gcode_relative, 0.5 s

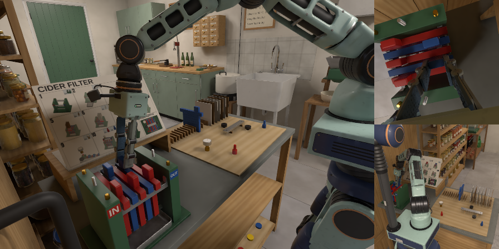R 460 505 200, 0 24 -97, 100 -1 -1, 31. Base. Camera -2 723 486, 65 -66 -38, -72 -69 -4

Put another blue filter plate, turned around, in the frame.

G91 G1 X-0.1 Y0.5 Z-2.6 A0.0 B-0.3 C0.0 S48.2
